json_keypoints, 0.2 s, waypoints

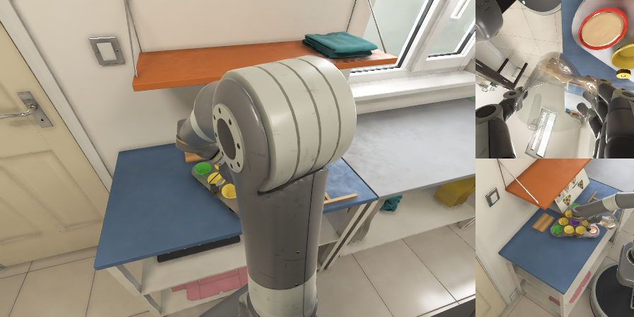R 324 -184 907, -49 -58 -65, 86 -41 -29, 106, tips 0 -64 176, 30 60 178, 0 66 178, -30 58 178. Base. Head -31 42. Camera 12 113 1419, 63 -38 -67, -52 -86 0
{"arm": {"points": [383.3, -114.5, 984.5, 269.5, -158.1, 924.9, 378.6, -209.9, 888.2], "thumb": [0.0, -64.1, 175.5], "index": [30.3, 60.1, 178.0], "middle": [0.0, 65.5, 178.2], "ring": [-30.3, 58.1, 178.1]}, "base": [0.0, 0.0, 0.000], "head": [-0.542, 0.737]}

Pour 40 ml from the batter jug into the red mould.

{"arm": {"points": [400.5, -58.8, 1027.4, 296.4, -108.8, 962.5, 396.1, -149.7, 931.1], "thumb": [0.0, -33.4, 173.8], "index": [30.3, 40.4, 177.1], "middle": [0.0, 46.4, 178.2], "ring": [-30.3, 39.5, 177.1]}, "base": [0.1, 0.0, 0.000], "head": [-0.525, 0.735]}
